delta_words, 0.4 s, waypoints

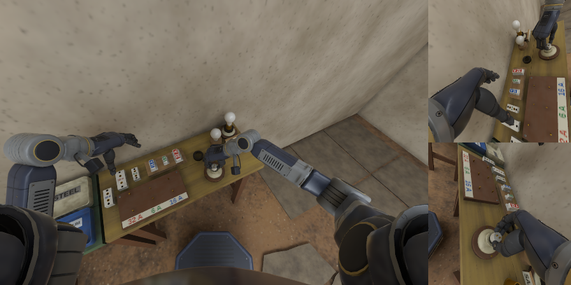R 1 666 329, 0 100 0, -98 0 18, 19, tips 15 29 124, 24 63 125, 6 63 125, -10 43 56, -22 42 52. L -299 492 275, 0 100 0, -42 0 -91, 96, tips 15 12 123, 21 -106 124, 4 -106 125, -13 -107 122, -28 -104 102. Base. Head 0 55. Camera 737, 0 83 56, 100 0 0

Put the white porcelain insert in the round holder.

R right 1 down 3 away 1 tipaway 0 close 15t501512497i499493498m500495498r500501500l501499501 L right 0 B500500500 E501500
